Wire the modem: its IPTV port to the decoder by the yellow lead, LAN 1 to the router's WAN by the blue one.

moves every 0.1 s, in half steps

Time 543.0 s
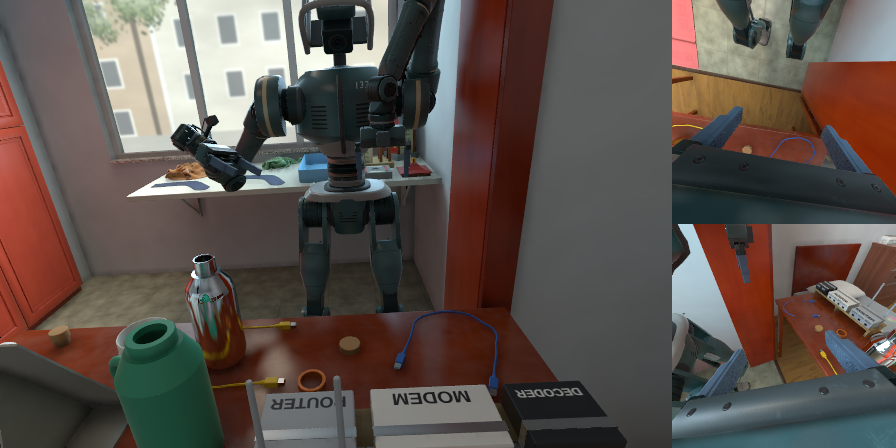C522 R439552487583542463470476407110e402573568 L529560486501600500600499496110e563443508

R500500500500500500497 L500500500500500500497
R500494494 L496500495
R502486487500502500490 L489500491500498500490
R505470475501506502500 L477498483500494500500e499510477
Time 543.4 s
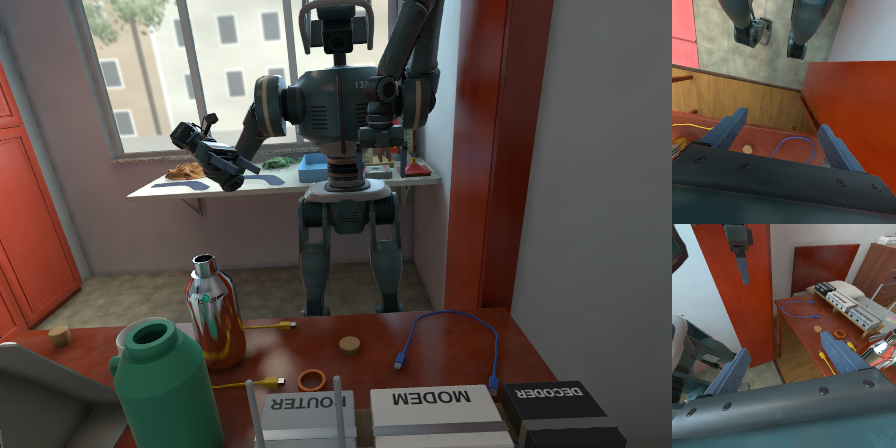C522 R439550485582542462469477408097e401573566 L527560485501600500600499497098e563443508

R507452462501508502487 L464498473501492502487e501516465
R508434445501510502500 L453496461503490500500e498524452
R510422433501512502483 L442496452503488500483e492532446
R512416429501514502500 L437496449503488500500e491536441
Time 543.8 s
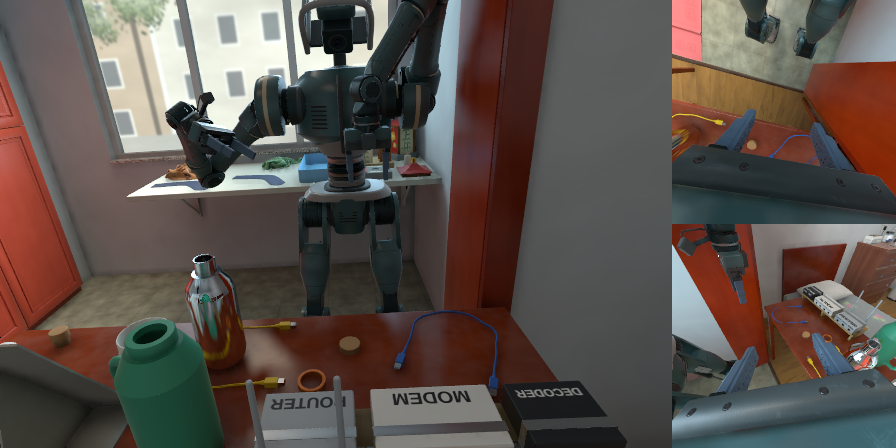C522 R441536473578544456463477410072e388565553 L517559476501600501600499504072e562448499

R512412429501514502487 L437496449501486502487e486538444
R510418433503514500500 L442496452500488500500
R510428441503512500497e446388457 L449498460500490500497
R507446457500508500500e462402477 L460498469501492502500
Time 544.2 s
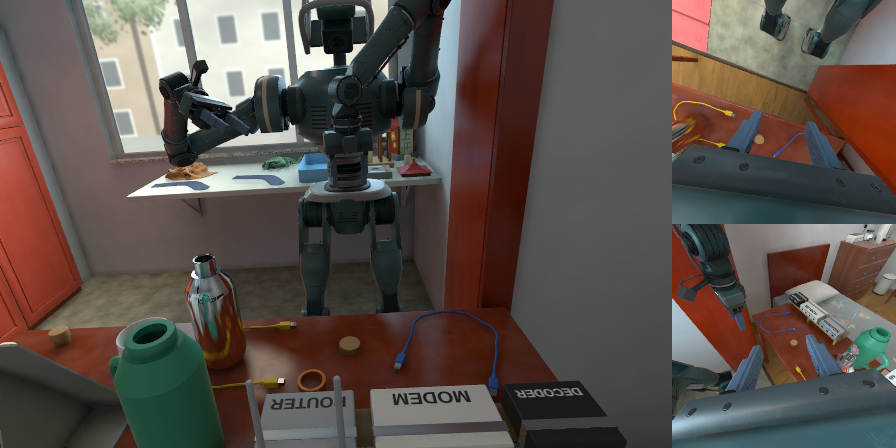C522 R443519460573546450455478413060e375543540 L505558467501600502599499512060e557454489

R505464472500506500500e478428490 L473498478501494502500
R503480485 L487498488
R502492493500502500500
hold
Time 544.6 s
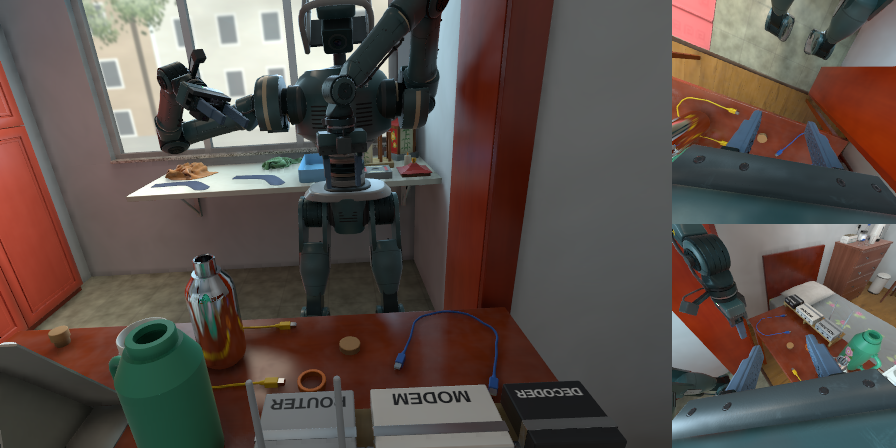C522 R443516457572547449453479414060e371532539 L503558465501600503599499514060e555456488

R500500500
hold
B501499501
B503496505
B506491511
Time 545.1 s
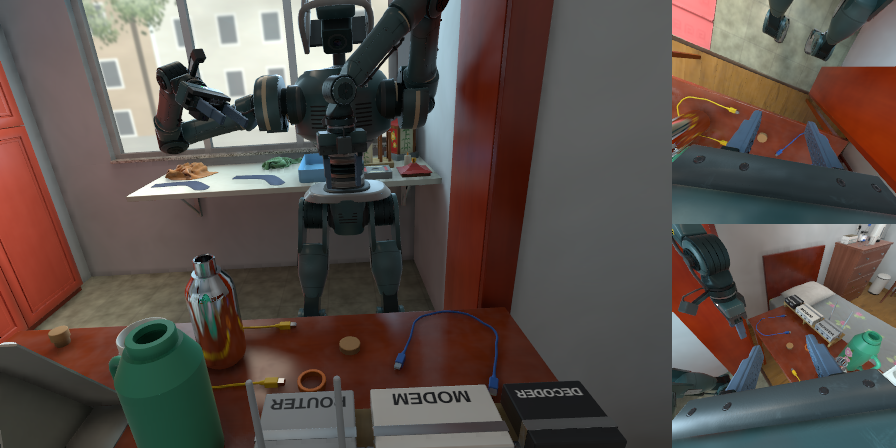C522 R443516456572547449454478414060e371532538 L503558464500600502599499515060e555456487

B509486517
B512481521
B514477526
B517474530
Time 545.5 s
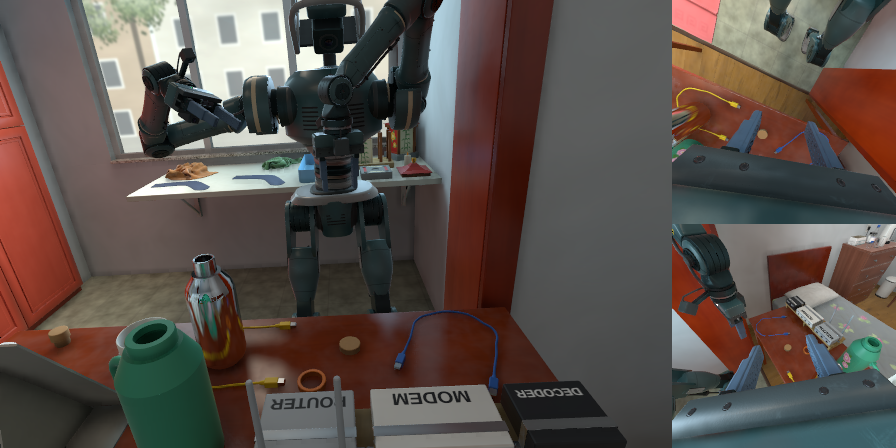C522 R441516447576546454459478411060e365532525 L500558459500600502598499522060e551456486

B519471535
B522468538
B523466541
B524464543
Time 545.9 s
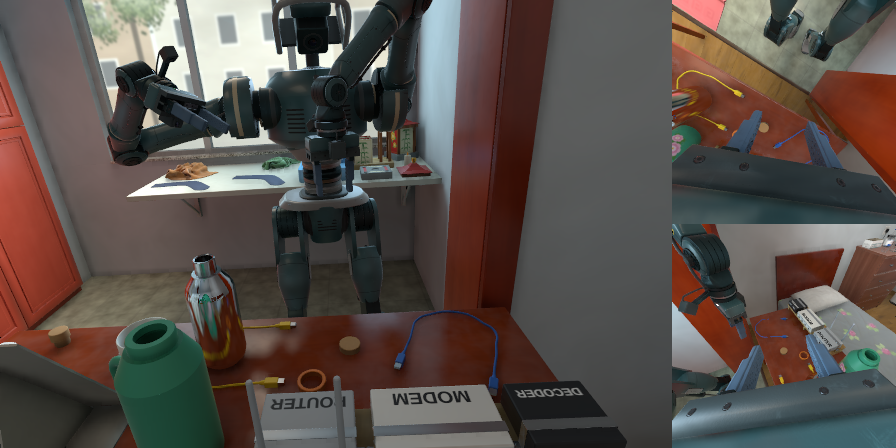C522 R440516431580547463470478407060e355532502 L497558450500600502595499532060e545456483

B525463544
B526462545
B526462545
B526462545
